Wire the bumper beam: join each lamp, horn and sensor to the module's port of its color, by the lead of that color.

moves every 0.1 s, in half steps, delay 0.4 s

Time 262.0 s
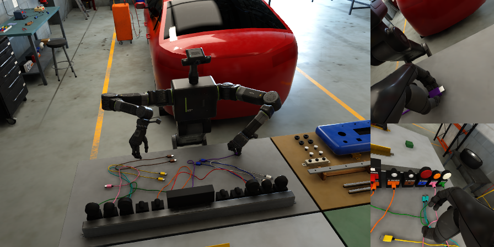C534 R433744549511599493449499414044t516517624i524577625m506576625r490540566l479539560e379703625 L574795607513599504529500404014t515468624i524439625m507440624r490460563l479461557e622710621

hold
Lr500499497l500499498
L502500501t501486496i499506498m500506498r500499498
L502494501t502478493i499511497m500510497l500499499
L502484501t502475490i498512496m499511495r500499499l500499499
L502456501498502499500t502475490i498513496m499512495
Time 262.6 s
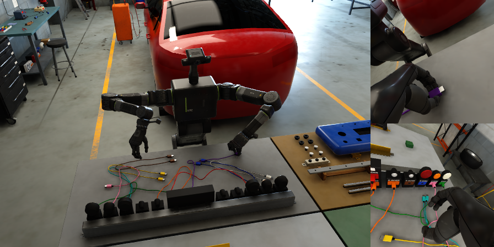C534 R433744549511599493449500414044t516517624i524577625m506576625r490540566l479539560e379703625 L574795607513599504529500404014t515468624i523439625m506440624r490460559l479461553e622710621

L500428500497508497500t502475490i498514495m499513494r500499499l500499499
L501400496491518492500i498514495r499499499
L502380494485528487500e490422515
L502366491479538485500e485412518
L503364490477544484500e482416522
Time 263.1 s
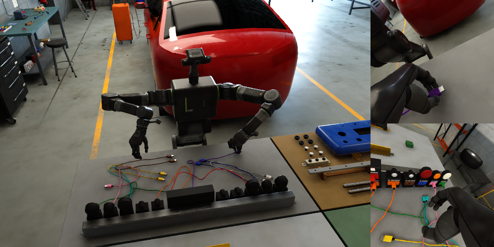C534 R433744549511599493449500414044t516517624i524577625m506576625r490540566l479539560e379703625 L574789607514599503528499404012t515467624i524439625m506439625r490459557l478459551e623708622

L506364489474546484500e483422530
L507366488473548485500e487428538
L512374479476548488500e483424546
L517388464479546488500e476420548
L524424437487544487500e471440525
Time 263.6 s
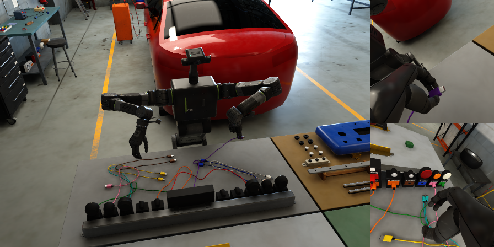C534 R433744549511599493449500414044t516517624i524577625m506576625r490540566l479539560e379703625 L575757604523595480496481402012t515467624i524440625m507439625r490458556l478458551e621689627

L531456406494544485500e465458502
L539484381500544482500e465482476
L543500370503544481500e469504459
L541526378507544485500e480524452
L536550394510546490500e488536451
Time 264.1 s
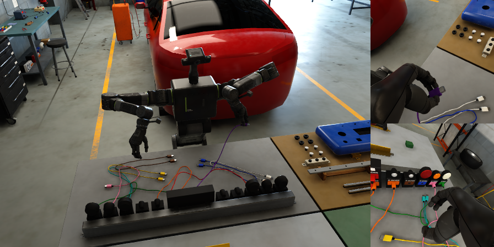C534 R433744550511599493449499414044t516517624i524577625m506576625r490540566l479539560e379703625 L578729592519587455454467417012t515467624i524440625m507439625r490458556l478458551e616670638

L526578415518546497500e498552449
L520602428524544499500e499566445
L517618436530544499500e492570441
L515624437532546496500e482568443
L514622439529544493500e470568442
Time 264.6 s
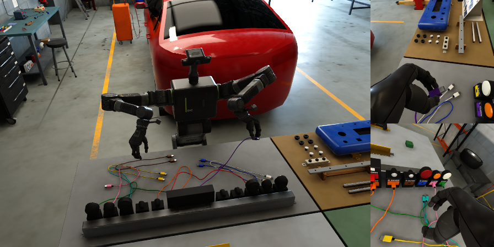C534 R433745549511599493449500414044t516517624i524577625m506576625r490540566l479539560e379704625 L587734562511589455422479441012t515467624i524440625m507439625r490458556l478458551e609672628

L513620441526542493500e468578442
L512608442519534495500e474586450
L513596446513524497500e476584460
L513578453507514501500
L510558459503508503500t504475489r500499499
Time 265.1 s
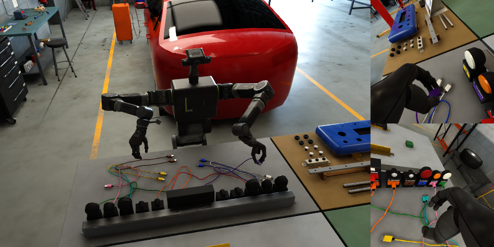C534 R433745549511599493449500414044t516517624i524577625m506576625r490540566l479539560e379704625 L591764546501598478404495472012t515467624i524440625m507439625r490458556l478458551e605688614

L506530471
L504516485
hold
hold
hold
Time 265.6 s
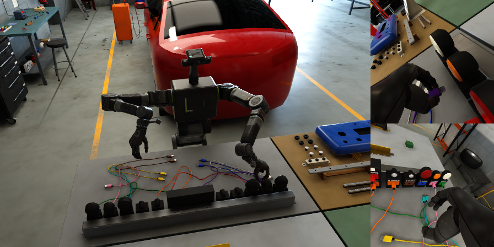C534 R433744549511599493449499414044t516517624i524577625m506576625r490540566l479539560e379704625 L593784533499599488401498488012t515467624i524440625m507439625r490458556l478458551e598706604

L501500496499498502500
L502502488
L501502483497496500500
L503502481497496500500
L504500483
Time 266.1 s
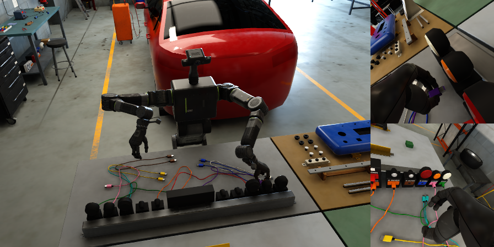C534 R433744549511599493449500414044t516517624i524577625m506576625r490540566l479539560e379704625 L594785531499599487401498488012t515467623i524440625m507440625r490457556l478458551e597709603

L501498486
L503498490
L502500494
L502500494
hold
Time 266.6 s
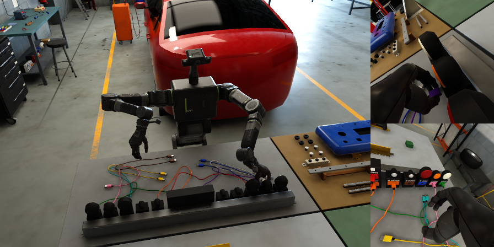C534 R433745549511599493449500414044t516517624i524577625m506576625r490540566l479539560e379704625 L594786526499599486401497485012t515467623i524440625m507440625r490457556l478458551e593711601

hold
L502500494497500500500
L504500493494500501500
L502500491
L502500491500500500500
L502498494
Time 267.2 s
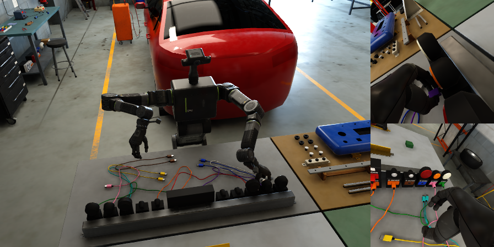C534 R433744550511599493449499414044t516517624i524577625m506576625r490540566l479539560e379704625 L594786526499599486401497485012t514467623i524440625m506440625r490457556l478458551e591713600

L501498498502500501500
Lt506475490
hold
hold
L501500498494502501500
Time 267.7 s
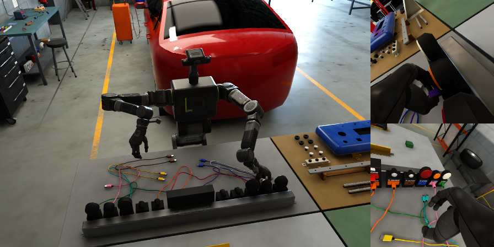C534 R433744550511599493449499414044t516517624i524577625m506576625r490540566l479539560e379704625 L594786525499599486401497484012t513467623i524440625m506439625r490457556l478458551e591713600

L503500500488502498500
L502502501483500499500
L502502501481500497500
L502502501490500500500
L501500498503500503500
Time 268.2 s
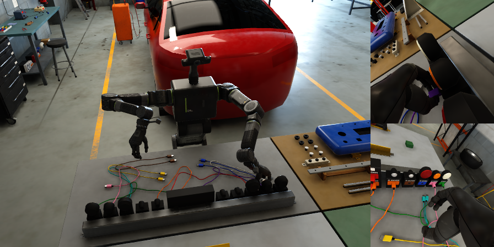C534 R433744549511599493449500414044t516517624i524577625m506576625r490540566l479539560e379704625 L594786525499599485401497485012t514467623i524440625m506440625r490457556l478458551e591713600

L502498494516500503500
L502496491523500504500
L501496493520500504500
L502498494515500504500
L504502498499502502500e504510498
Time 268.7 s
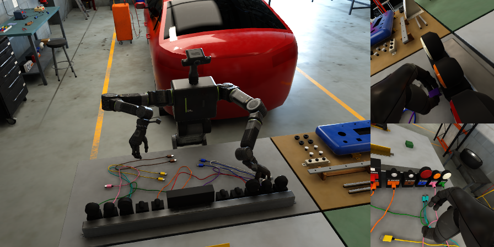C534 R433744549511599493449500414044t516517624i524577625m506576625r490540566l479539560e379704625 L594786526500597477401497485012t515467624i524440625m506440625r490457556l478458551e595711602

L504502501486502499500e528496510
L504500495484500497500
L502500488
L500500487497500500500
L499500489
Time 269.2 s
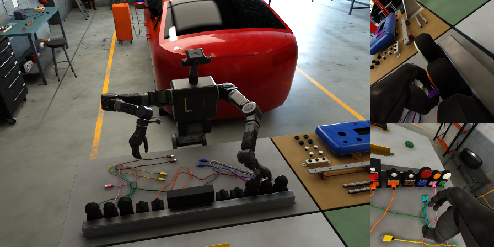C534 R433744549511599493449500414044t516517624i524577625m506576625r490540566l479539560e379704625 L594786525498600490401497484012t514467623i524440625m506440625r490457556l478458551e589715599

L499500492502502501500t507475490
L501500496
L503500500
L502500504502500501500
hold
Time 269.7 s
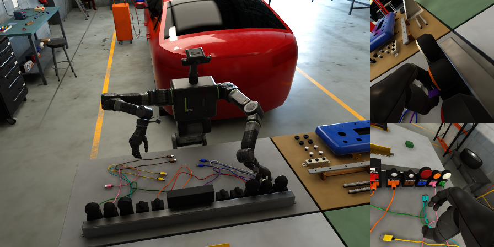C534 R433744550511599493449499414044t516517624i524577625m506576625r490540566l479539560e379703625 L594786524500599484401497484012t513467623i524440625m506440625r490457556l478458551e591714600

hold
hold
Lt504480493i498510496m499510496
Lt501493498i499503499m500503499
Lt500501500i500499500m500499500
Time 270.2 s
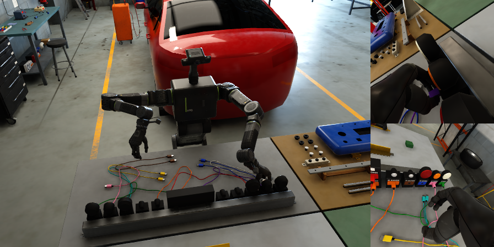C534 R433745549511599493449500414044t516517624i524577625m506576625r490540566l479539560e379703625 L594786525499599486401497485012t515467624i524440625m507440625r490457556l478458551e591714600

Lt500501500i500499500m500499500
Lt500501500i500498500m500498500
Lt500502500i500498500m500498500
Lt500503500i500497500m500496500
Lm500497500
L502496504i500498500r500501504l500501503
L501496511m500499500r500501503
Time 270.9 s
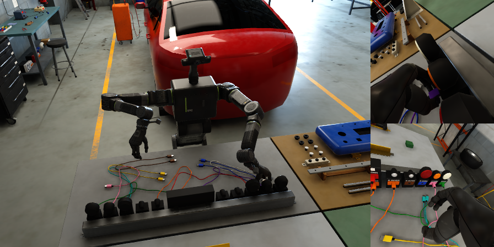C534 R433745549511599493449500414044t516517624i524577625m506576625r490540566l479539560e379703625 L594786525499599486401497485017t515470624i524438625m507438625r490457556l478458551e591714600

L499496520i500499500r500502507l501502506
L499498530500500497500r500501504l501501504
L498498537501500496500l500500503
L496498536501500496500r500500502l500500502
L497498529r500500502
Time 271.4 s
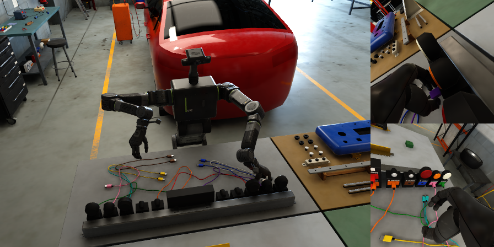C534 R433744549511599493449500414044t516517624i524577625m506576625r490540566l479539560e379703625 L594786526499599486401497485023t515473624i524435625m507434625r490458559l478459553e592714600

Lr500500502
L501498506r500500502l501500501
hold
Ll501500501
hold
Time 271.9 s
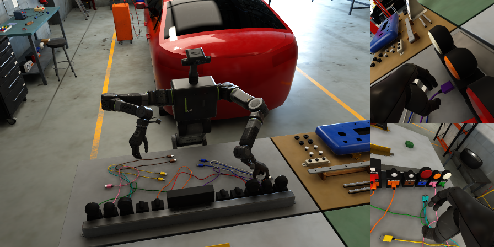C534 R433744549511599493449500414044t516517624i524577625m506576625r490540566l479539560e379703625 L593786533502599486401500485023t515473624i524434625m507434625r490459564l478460558e597710603

Lt500496500i500504500m500505500
L500500500
Li500504500m500505500
L500502500t500497500i500505500m500505500
L500500500t500497500m500505500
Li500505500m500505500
L500498500t500497500i500505500m500505500
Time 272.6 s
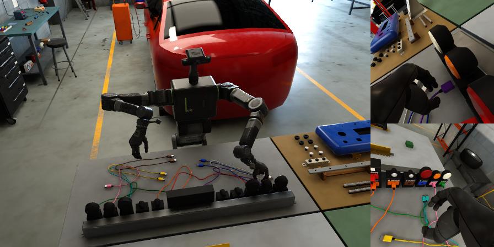C534 R433744549511599493449500414044t516517624i524577625m506576625r490540566l479539560e379703625 L592786533502599487401500485016t515470624i524438625m507438625r490459566l479461559e597710603

L503498500t500497500i500505500m500505500
L504498495t500497501i500505500m500505500
L507498488t500496501i499500500m500506500
L504498483t500495500i500499500m500506500
L502496478t501493500
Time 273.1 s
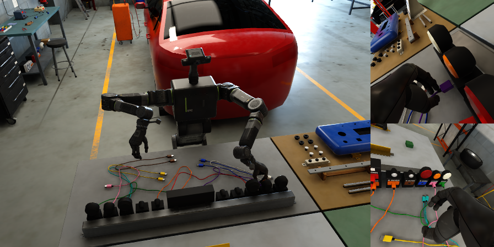C534 R433744549511599493449500414044t516517624i524577625m506576625r490540566l479539560e379703625 L592786533502599487401500485006t515466624i524444626m507446625r490459566l479461559e597711603

L504494477t502491499
L503492474t503488497i500504499m499507497
Lt505474489i498512495m498514491r500500498l500500498
Lt507462480i496519492m496521487r500500497
L501500493t508458477i496521490m497522485l501500497
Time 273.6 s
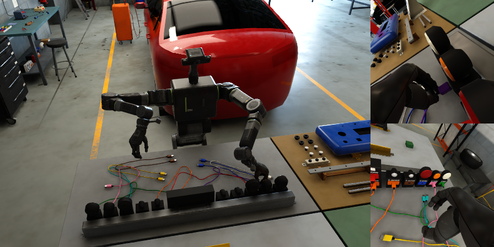C534 R433744550511599493449499414044t516517624i524577625m506576625r490540566l479539560e379703625 L593786531502599488401500484000t513463626i523446625m507450627r490459566l479461559e594712602

L500500500r500500497
L500500500m497519487r500500497l501499498
L500502503l500500498
Lt507463480i496519491m498517489r500500497l500500498
Lt506467483i496517492m498515490l500500498
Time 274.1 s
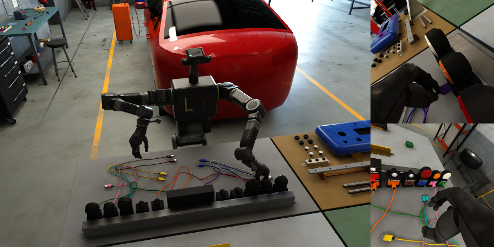C534 R433744550511599493449499414044t516517624i524577625m506576625r490540566l479539560e379703625 L593786530502599487401500484000t513460625i525447626m506453626r490459563l479460557e594712601

Lt505472487i497515494m498513492r500499498l500499498
Lt504477490i499513495m499510494
Lt503482494i503509497m499507496l500499500
Lt502487496i501505498m499505497r500500501l500500501
Lt501488497i500504499m500504498r500500503l500501502
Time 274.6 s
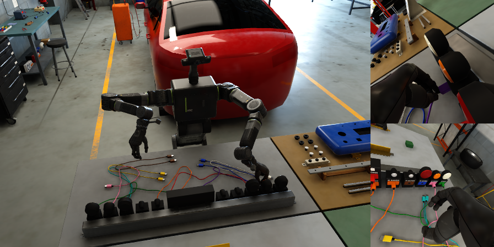C534 R433745549511599493449500414044t516517624i524577625m506576625r490540566l479539560e379703625 L593786530502599486401500485000t513461625i519446626m506454625r490460559l479460554e595711602

Lt501488496l501501503
R510500500 L501500498t501490497i500502499m500502499r500500502l500500502
R525502498500502500500 Lt500501498i501493500m500490500r500500502l500500502
R552508497500504500500 Lt500514499i501484500m500477500r500500502l500500502
R582516492500506500500 L503500497t500520499i501481500m500476500
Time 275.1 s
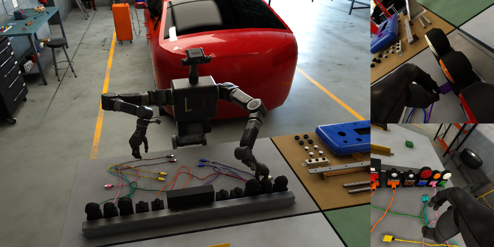C534 R433744549511599493449500414044t516517624i524577625m506576625r490540566l479539560e379703625 L593786531502599487401500485000t515463626i523447626m506453626r490459560l478460554e595711602

R607522490500508500500 Lt500519500i499480500m500478500r500500502l500500502
R621522489500508500500e589454408 Lt500510500i499489500m500489500r500500502
R624524491500510500500e604456409 L501488506i499496500
R626524492500510500500 L500472513r500500502
R624524491500510500500 L500450526500502500500r500501501l501501501
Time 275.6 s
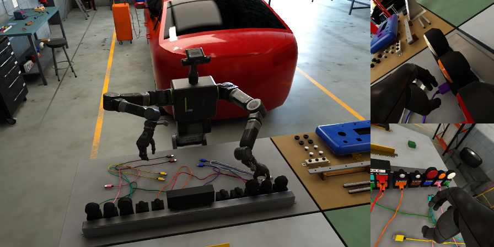C534 R446747548511599493446500416044t516517624i524577625m506576625r490540566l479539560e385699617 L593786530502599487401500485030t515477625i524431626m506431625r490459563l478460557e595712602

R625526490498508499500 L500428544500506500500r500501501
R625526490498508499500 L507416560500514500500
R625524490500508500500 L521416578500528500500
R627524491499510502500 L538424589502542501500
R627526491497510500500 L549432595502552501500
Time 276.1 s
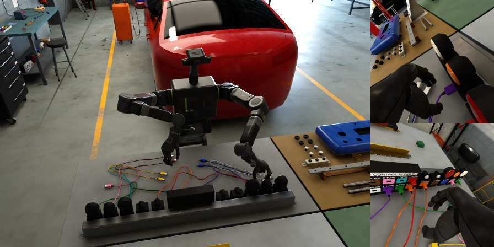C534 R478754544510599492439500421044t516517624i524577625m506576625r490540566l479539560e412690593 L593779533502599486401500486044t515483625i523424626m507424625r490459566l479461559e598708603

R623526490498508499500 L552438597500556500500
R615524489498508499500 L552440597501558498500
R594518493498506499500 L547442594503556500500
R568512494498504499500 L544442588502556501500
R535506495 L536450576500548500500
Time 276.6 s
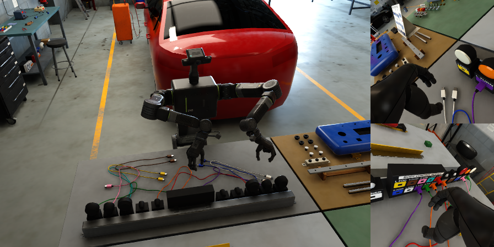C534 R511762541509599491432499426044t516517624i524577625m506576625r490540566l479539560e446694581 L601760554497599486402500519044t515483625i523424626m507424625r490460566l479461559e620692624

R511502499498502499500 L525464554501534498500
L513478531501520498500
L503490513
hold
hold
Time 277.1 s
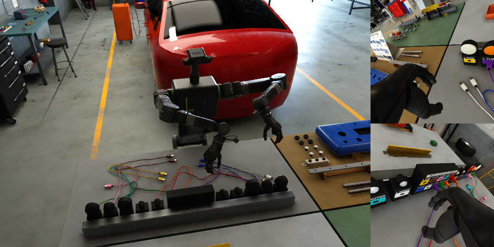C534 R531766539508599490429499429044t516517624i524577625m506576625r490540566l479539560e469700581 L614746576491599489421500562044t515483625i523424626m507424625r490460566l479461559e640698661

L500498503500500500500
hold
hold
hold
hold
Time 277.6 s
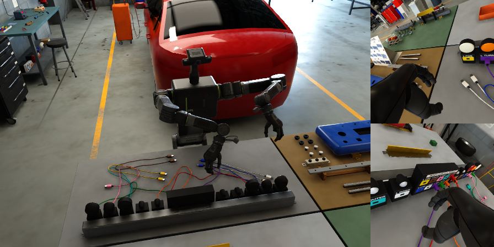C534 R531766539509599490429499430044t516517624i524577625m506576625r490540566l479539560e470700581 L615744579491599490425500566044t515483625i523424626m507424625r490460566l479461559e642701668

L494496501
R493498499 L493496499
hold
L496496502
hold
hold
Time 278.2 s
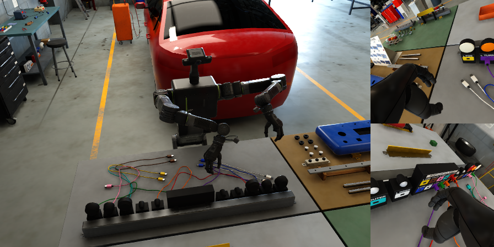C534 R531766539509599490429499430044t516517624i524577625m506576625r490540566l479539560e470700581 L615744579491599490425500566044t515483625i523424626m507424625r490460566l479461559e642701668

hold
B500503503
B502512511
B503525523
B504536534
B505544541
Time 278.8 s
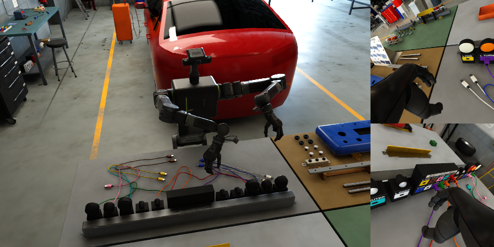C534 R530766538509599490429499430044t516517624i524577625m506576625r490540566l479539560e469700581 L614744579491599490425500566044t515483625i523424626m507424625r490460566l479461559e642701667

B506550546
B506550546
R495496503500500500500 B505545542
B504537535
R486496499 B503527526
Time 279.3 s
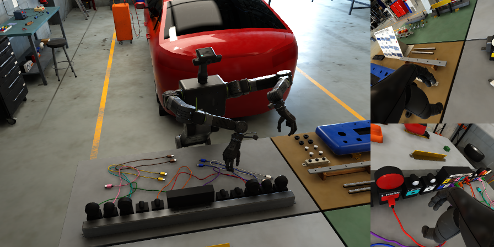C534 R563766543510599491437499422044t516517624i524577625m506576625r490540566l479539560e494700579 L642744593492599489418500557044t515483625i523424626m507424625r490460566l479461559e657702682

B501514514
hold
hold
hold
hold
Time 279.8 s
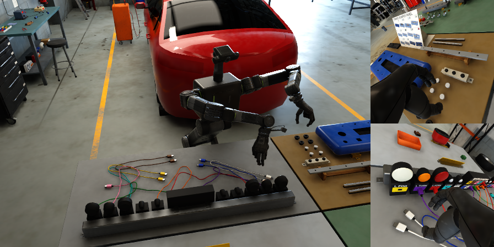C534 R601766554510599492449499414044t516517624i524577625m506576625r490540566l479539560e530700579 L673744614494599488411500546044t515483625i523424626m507424625r490460566l479461559e677701706

hold
hold
hold
hold
hold
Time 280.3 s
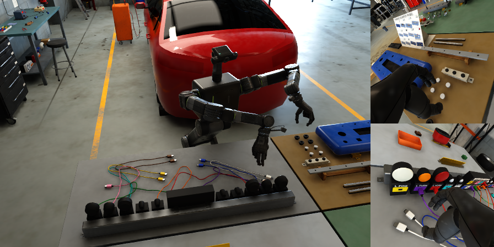C534 R600766553511599492448499414044t516517624i524577625m506576625r490540566l479539560e531700580 L671744613494599488411500546044t515483625i523424626m507424625r490460566l479461559e677701706

hold
R506510502
R515526504
R525544505e529548506
R530554501e532570506
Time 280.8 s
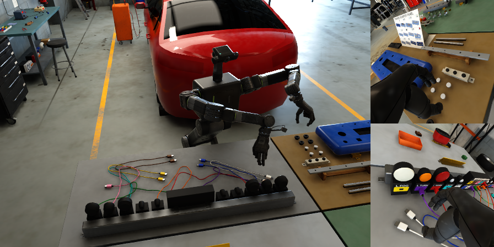C534 R600766553511599492449499414044t516517624i524577625m506576625r490540566l479539560e531700580 L672744613494599488411500546044t515483625i523424626m507424625r490460566l479461559e677701706

R526548503e526570506
R516534503e519554505
R509514502
hold
R497498500
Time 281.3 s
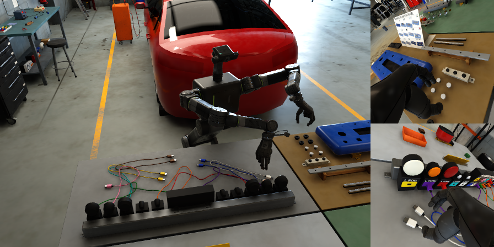C534 R606776554510599493448499414044t516517624i524577625m506576625r490540566l479539560e536709581 L672744614494599488411500546044t515483625i523424626m507424625r490460566l479461559e677701706

hold
hold
R503520497t499504500i500496500m500495500e505526504
R508544496500498500500e509550508
R510560498500496500500i500495500m500495500e512566510
R508558496498496499500t500503500i500496500m500495500e507566511
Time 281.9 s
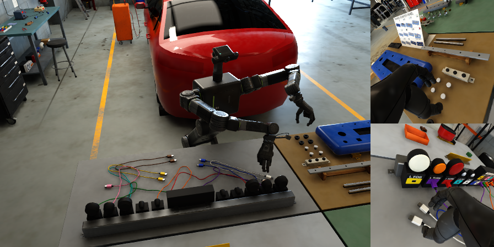C534 R608779554511599492449499414044t516517624i524577625m506576625r490540566l479539560e538716581 L672744614494599488411500546044t515483625i523424626m507424625r490460566l479461559e677701706

R503546500t500503500i500496500m500495500e505554509
R499530502t500503500i500496500m500495500e502536507
R497514500t500503500i500496500m500495500
R497504500t500503500i500496500m500495500
Rt500503500i500496500m500496500
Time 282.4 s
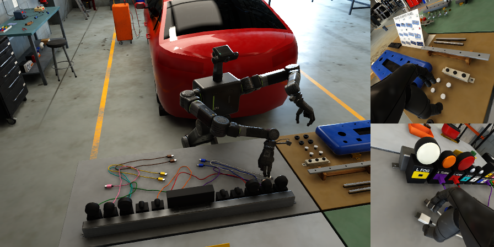C534 R610790553511599493450499413035t515521624i524571625m506570625r490540566l479539560e540728583 L672744613494599488411500546044t515483625i523424626m507424625r490460566l479461559e677701706

Rt500504500i500496500m500496500
R497500500i500496500m500495500
R497502500t500504500i500496500
R497506500t500504500i500496500m500495500
R497508503t500499500i500495500m500501500e502516504
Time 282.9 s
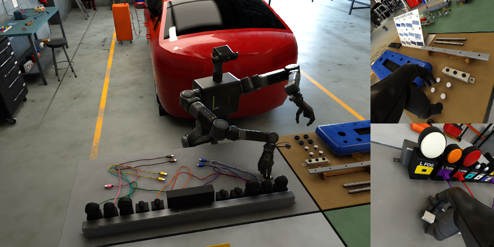C534 R610795553511599492450499413024t515525624i524565625m506562625r490540566l479539560e540733584 L672744614494599488411500546044t515483625i523424626m507424625r490460566l479461559e677701706

R499506504i500495500e501520506
R499502504i500495500e499516504
Rt500506499i500500499m500498500
Rt501511498i499499499m500495499r500500498l500500498
Rt501515497i499498498m500494498r500500497l501500497
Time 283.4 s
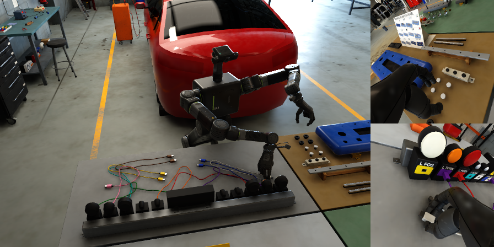C534 R610795553511599492450498413016t515528624i524559625m506558625r490540566l479539560e539734584 L672744614494599488411500546044t515483625i523424626m507424625r490460566l479461559e677701706

Rt501512497i499495498
Ri499494498m499494498r500500497l501501497
R499498502t502517495i498491497m499491497r500500497
R499490502t503525491i498487495m499487495l500500498
R496472502t503526490m499487494r500500497l500500498
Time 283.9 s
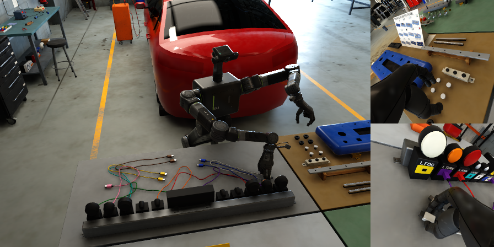C534 R610795553511599492450498413014t515530624i524559625m507559625r490540564l479539558e539735584 L672744614494599488411500546044t515483625i523424626m507424625r490460566l479461559e677701706

R494446501498500499500t503527490i498487495l500500498
R489420501494504498500m499487494r500501497l500501498
R483398502490508497500t502519494i498491497m500490496l500501498
R475380502485512493500m500491496
R469370503481514492500t502521493i498490496m499489495r499501499l500501498e482412485
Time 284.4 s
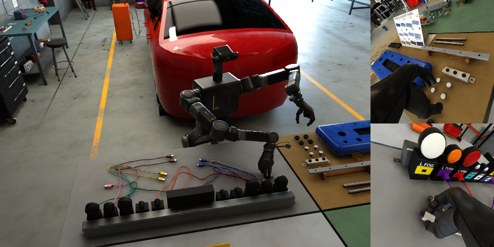C534 R610793553511599492451499413013t515530624i524557625m506558625r490540560l479539555e539734584 L672744613494599488411500546044t515483625i523424626m507424625r490460566l479461559e677701706

R465368502478516492500t502524492i497488496m499488494r499501499e482380493
R465368502477516494500t502527490i497487495m499487493l500501499e485362508 Le500502500
R463366503477516494500r500501499e488356524
R465368505477516494500e488358539
R461374504477518494500t502526490e486368551
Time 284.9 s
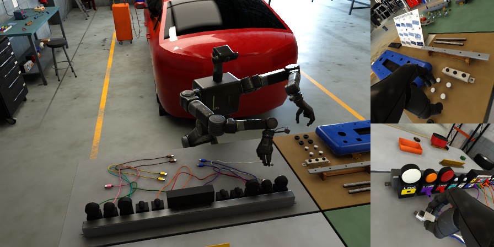C534 R606767553515597481444492418013t515530624i524558625m506558625r490541557l478541552e534719579 L672744613494599488411500546044t515483625i523424626m507424625r490460566l479461559e677701706

R455384501479518493500t502523492i498489496m500489495e479390550
R436404499484516494500t501519494i499491497m500491496e461408541
R410438496491516495500e436434517
R387466492497516495500e415454502
R373486491499516494500t501519494e402456505
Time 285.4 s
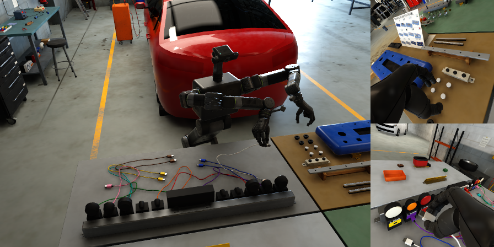C534 R597733553516589458432479430012t515530624i523558625m506557625r490543556l478542551e530683586 L672744614494599488411500546044t515483625i523424626m507424625r490460566l479461559e677701706

R366496493502514494500t501522493i498490496m499489495e398450520
R365498494502516494500t502524491i498489495m499488494e392462517
R365498494502516494500t502527490i497487495m499487493e387486508
R364500491502516494500e381502505
R364500491502516494500m498487493
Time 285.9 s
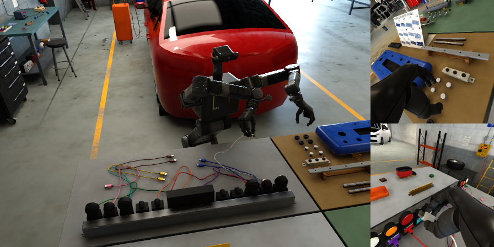C534 R573718551514585449421478442013t515530624i524558625m507558625r490543556l478542551e511666591 L672744613494599488411500546044t515483625i523424626m507424625r490460566l479461559e677701706

R363500490502516494500i498488495
R372508488502516494500
R391524485505516497500
R415552477511516499500
R444584467519516503500
